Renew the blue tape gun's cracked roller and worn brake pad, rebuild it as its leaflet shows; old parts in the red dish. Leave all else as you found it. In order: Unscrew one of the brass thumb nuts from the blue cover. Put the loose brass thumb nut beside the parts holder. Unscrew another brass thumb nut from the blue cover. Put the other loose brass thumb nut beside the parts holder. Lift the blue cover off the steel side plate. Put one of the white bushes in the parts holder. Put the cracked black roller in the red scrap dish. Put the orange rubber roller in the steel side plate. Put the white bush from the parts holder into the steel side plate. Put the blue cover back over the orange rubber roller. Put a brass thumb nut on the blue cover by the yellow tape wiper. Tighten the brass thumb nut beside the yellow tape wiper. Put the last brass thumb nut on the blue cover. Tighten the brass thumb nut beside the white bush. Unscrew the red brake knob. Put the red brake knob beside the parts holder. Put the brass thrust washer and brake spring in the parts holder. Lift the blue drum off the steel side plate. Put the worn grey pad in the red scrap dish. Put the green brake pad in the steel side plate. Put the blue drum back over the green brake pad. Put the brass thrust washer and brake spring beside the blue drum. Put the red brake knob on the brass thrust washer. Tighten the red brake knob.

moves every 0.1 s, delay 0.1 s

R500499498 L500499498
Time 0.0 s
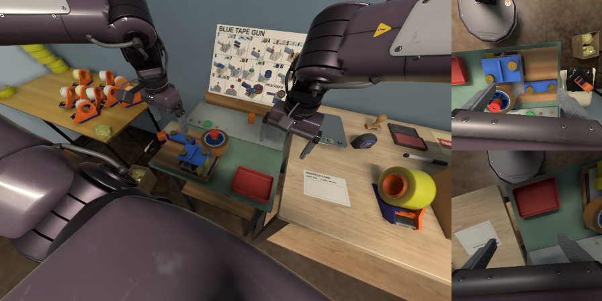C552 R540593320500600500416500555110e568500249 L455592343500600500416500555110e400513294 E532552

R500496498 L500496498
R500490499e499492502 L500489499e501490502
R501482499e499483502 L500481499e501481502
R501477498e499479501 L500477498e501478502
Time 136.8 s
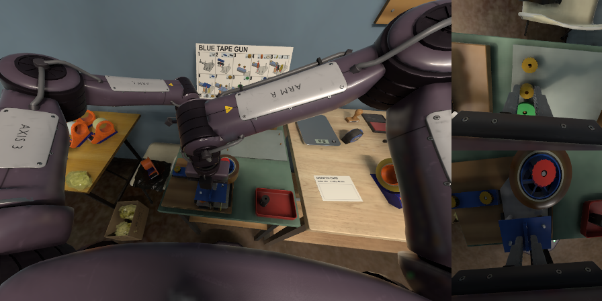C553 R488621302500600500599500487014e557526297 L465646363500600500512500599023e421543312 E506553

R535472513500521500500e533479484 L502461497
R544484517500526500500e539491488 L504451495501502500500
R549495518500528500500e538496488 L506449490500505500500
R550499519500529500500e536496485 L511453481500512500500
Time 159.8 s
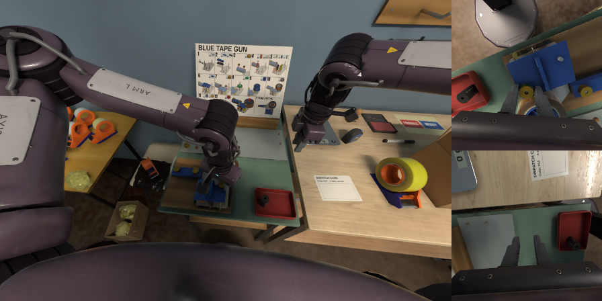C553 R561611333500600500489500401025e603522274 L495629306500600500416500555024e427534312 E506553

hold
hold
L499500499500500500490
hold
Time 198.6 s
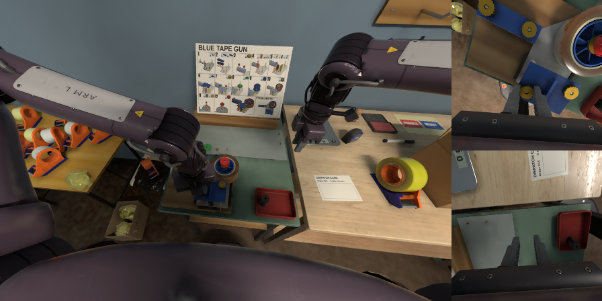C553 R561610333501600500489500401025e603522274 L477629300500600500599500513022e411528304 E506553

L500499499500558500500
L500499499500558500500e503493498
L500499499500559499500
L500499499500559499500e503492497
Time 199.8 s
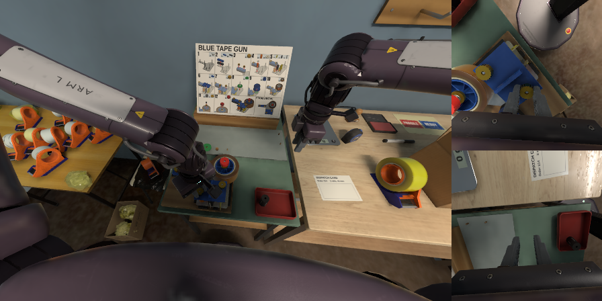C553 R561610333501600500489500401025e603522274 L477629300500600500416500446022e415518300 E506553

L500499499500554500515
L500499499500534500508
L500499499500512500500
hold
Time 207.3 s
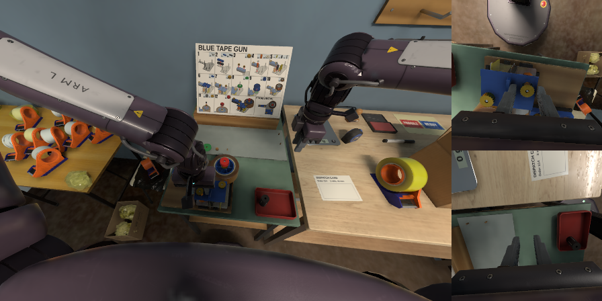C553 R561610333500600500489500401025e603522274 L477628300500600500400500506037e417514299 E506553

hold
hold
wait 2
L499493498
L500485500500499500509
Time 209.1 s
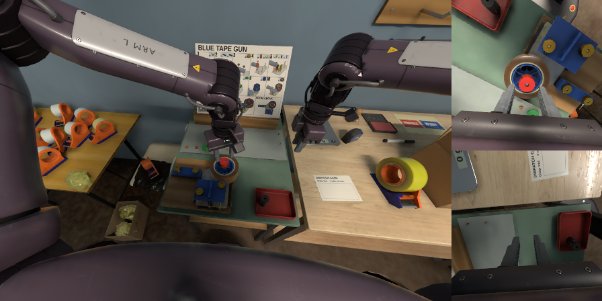C553 R561610333500600500489500401025e603522274 L498618327500600500405500468041e434514303 E506553

hold
hold
L500506499
L499514499
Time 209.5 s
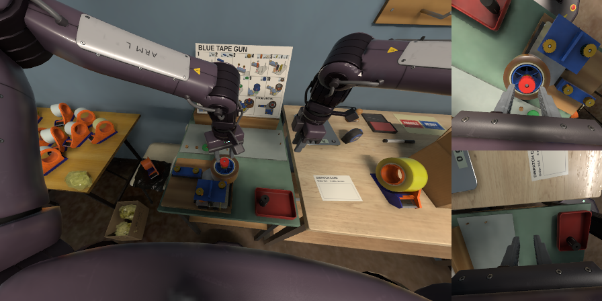C553 R561610333500600500489500401025e603522274 L498619327500600500405500469041e434514304 E506553

L499517499
L499515499
L499508498
L499502498
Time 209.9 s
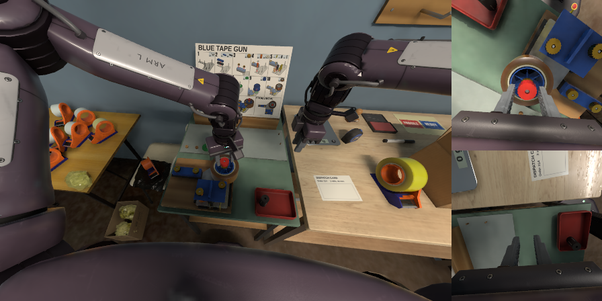C553 R561611333500600500489500401025e603522274 L498625327500600500405500469041e436518306 E506553

hold
L499499499500500500482
hold
hold
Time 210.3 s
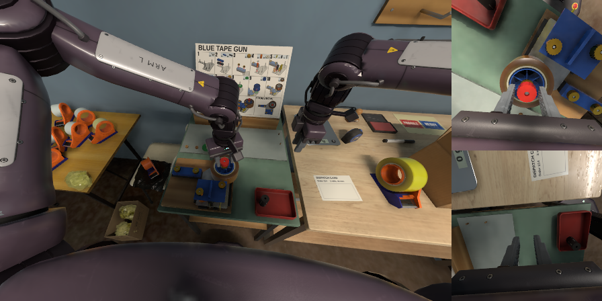C553 R561610333500600500489500401025e603522274 L498626327500600500405500469041e436518306 E506553

hold
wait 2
L500499499500499500492
hold
hold
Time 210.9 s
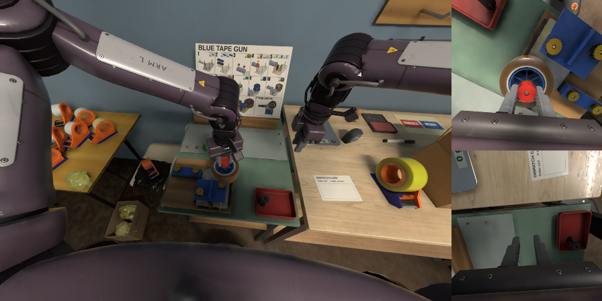C553 R561610333500600500489500401025e603522274 L498626327500600500405500468031e436518306 E506553

L500499499500476500500
L500499499500452500500e495511506
L499499499500444500500
L499499499500444500500
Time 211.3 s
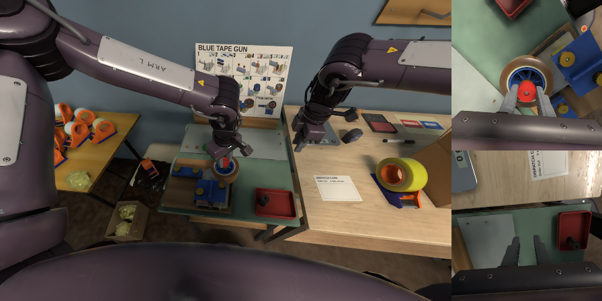C553 R561611333500600500489500401025e603522274 L498626327500600500429500429030e435520307 E506553

L499499499500443500500
L499499499500443500500
L499499499500444500500e497510504
L499499499500444500500
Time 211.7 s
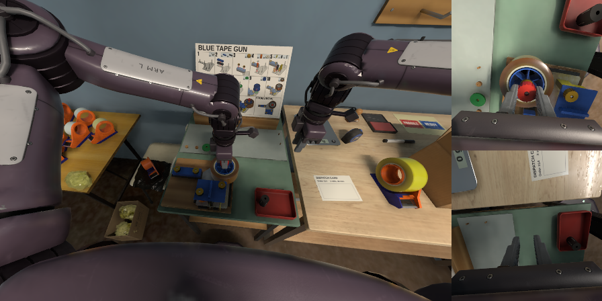C553 R561611333500600500489500401025e603522274 L498626327500600500508500400030e431527310 E506553

L499499498500444500500
L499499498500444500500e498511504
L499499498500443500500e502502501
L499499498500443500500
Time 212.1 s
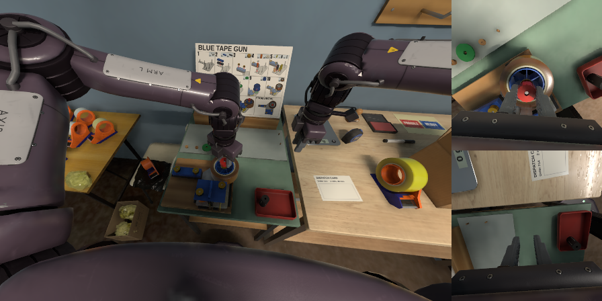C553 R561611333500600500489500401025e603522273 L498626327500600500581500441030e430531311 E506553

L500499498500444500500e502499500
L500499498500444500500
L500499498500444500500e502499500
L500499498500443500500e502499500
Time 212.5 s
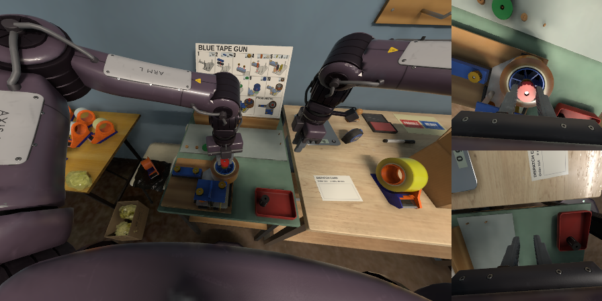C553 R561610333501600500489500401025e603522274 L498626327500600500597500524030e430531312 E506553

L500499498500443500500e501501501
L500499498500444500500e501501501
L500499498500444499500e501503501
L500499498500444499500e502500500
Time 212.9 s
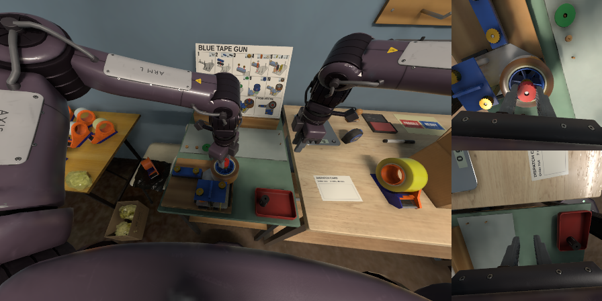C553 R561611333501600500489500401025e603522274 L498626327500600500545500589030e430531312 E506553

L501499498500443500500e501502501
L501499498500444500500e502499500
L501499499500444499500e501501500
L501499499500444499500
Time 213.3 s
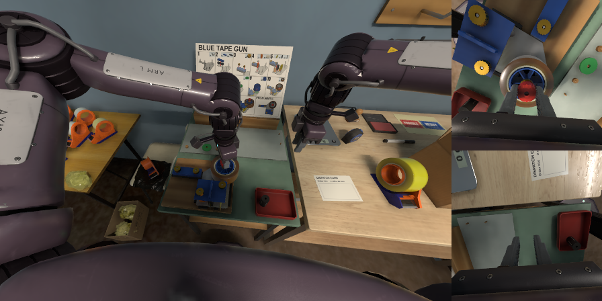C553 R561610333501600500489500401025e603522274 L498626327500600500462500592030e430531311 E506553

L500499499500443500500e500502501
L500499499500447500515
L500499499500467500509e500502501
hold
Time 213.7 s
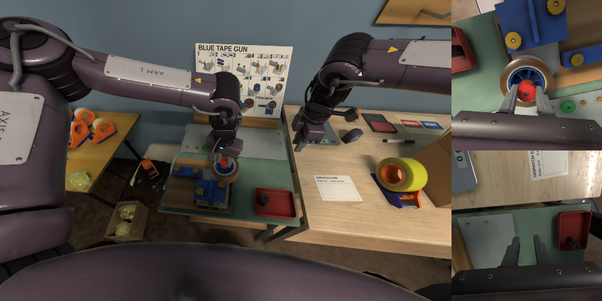C553 R561610333501600500489500401025e603522274 L498626327500600500407500537030e430532312 E506553

hold
hold
hold
L499500499500504500500
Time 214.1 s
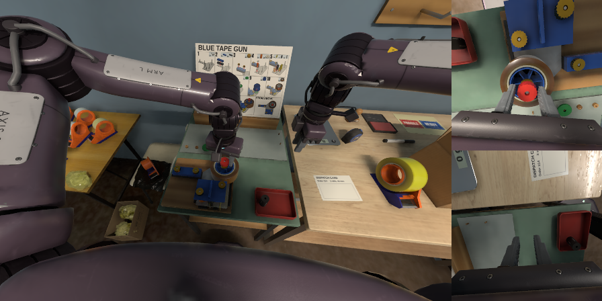C553 R561610333500600500489500401025e603522274 L498626327500600500406500534039e430532312 E506553

L499500499500525500500
L499499499500547500500e504490497
L499499499501557500500
L500499499501558499500e506488496
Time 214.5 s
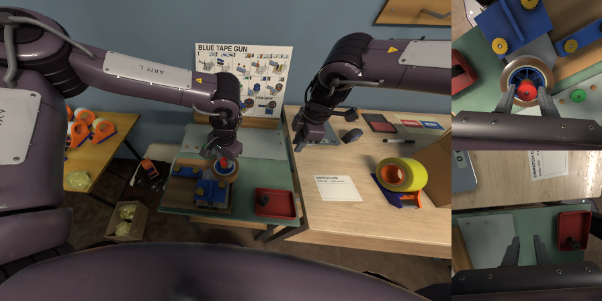C553 R561610333500600500489500401025e603522274 L498625327500600500433500574039e431530311 E506553

L499500498500558500500
L499500499500559500500e508487495
L499499499500559500500
L499499499500558500500
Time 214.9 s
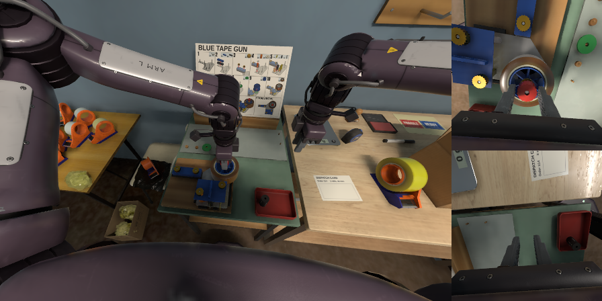C553 R561611333500600500489500401025e603522274 L498626327500600500516500599039e433524309 E506553

L499499499500558500500e509486494
L499499499500558500500
L499499499501559500500
L499500499500559499500e510487492
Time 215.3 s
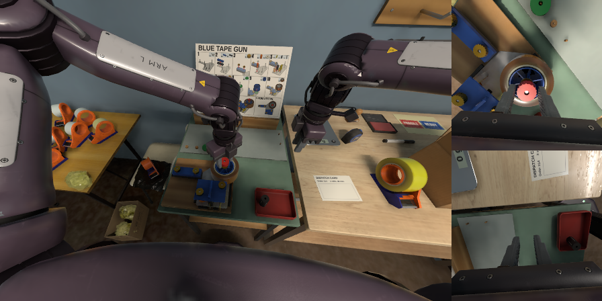C553 R561611333500600500489500401025e603522274 L498626327500600500587500550039e436518306 E506553

L499500499500558500500
L499499499500558500500e506495497
L500499499500558499500e499503502
L499499499500558499500e500501501
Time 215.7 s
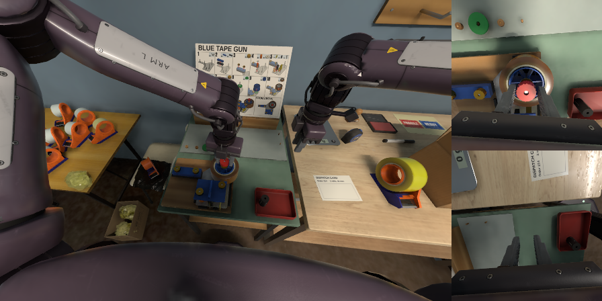C553 R561611333500600500489500401025e603522274 L498626327500600500593500463039e439513303 E506553

L498499499500558500500e501501501
L499499499500559500500e502500500
L500500499500558500500e502500500
L499499499501558500500e500503502
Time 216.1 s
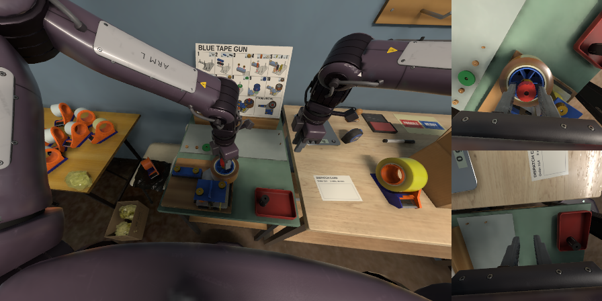C553 R561611333500600500489500401025e603522274 L498626327500600500529500404039e439513303 E506553

L499499499500559500500
L499500499500559500500e502500500
L499499499500558500500e500502502
L499500499500558500500e501501501
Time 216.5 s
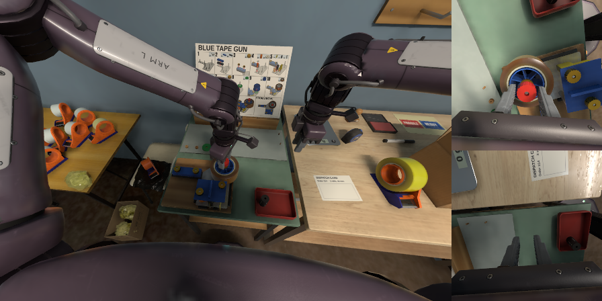C553 R561610333500600500489500401025e603522274 L498626327500600500443500418039e440512303 E506553

L499499500500559500500
L499499499500555500484
L499499498500534500500
hold
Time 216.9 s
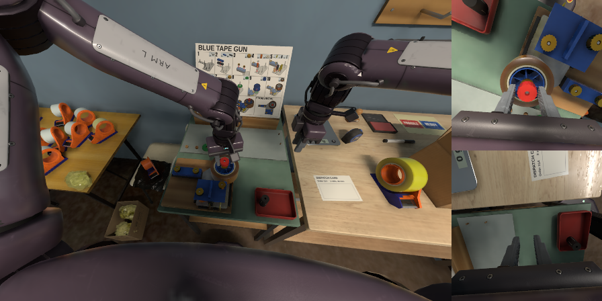C553 R561611333500600500489500401025e603522274 L498626327500600500401500486039e442510301 E506553

hold
hold
hold
hold
hold
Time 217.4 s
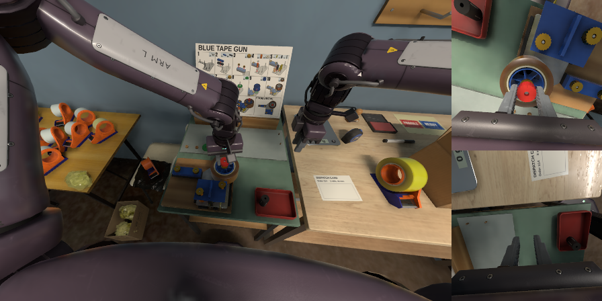C553 R561610333500600500489500401025e603522274 L498626327500600500401500489032e442509300 E506553

L500500500500475500500
L500500500500450500500
L499500500500442500500
L499500500500441500500
